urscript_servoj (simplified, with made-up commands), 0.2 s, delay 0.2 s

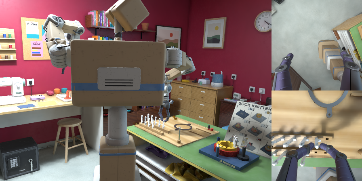R joints 79 39 -111 77 -61 -2 -82, 410 -354 870, 0 0 -100, -87 -50 0, 13, tips 0 -14 146, 0 16 146. L joints 129 20 -125 73 -83 40 -136, 454 280 1206, 0 0 -100, 0 -100 0, 126, tips 0 75 146, 0 -74 147. Torso joints 618. Base. Camera -1109 48 1380, 97 -12 -19, -12 -99 2
right: servoj([1.3806, 0.6835, -1.9364, 1.3358, -1.0608, -0.0391, -1.4239])
right: rq_move(228)
right: set_thumb([0.000, -0.014, 0.146])
right: set_index([0.000, 0.016, 0.146])
left: servoj([2.2531, 0.3506, -2.1795, 1.2775, -1.4573, 0.6949, -2.3732])
left: rq_move(0)
left: set_thumb([0.000, 0.075, 0.146])
left: set_index([0.000, -0.074, 0.147])
set_torso([0.618])
set_base([0.000, 0.000, 0.0000])

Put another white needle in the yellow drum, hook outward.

right: servoj([1.3983, 0.6946, -1.9301, 1.3602, -1.0792, -0.0399, -1.4128])
right: rq_move(255)
right: set_thumb([0.000, -0.007, 0.144])
right: set_index([0.000, 0.006, 0.143])
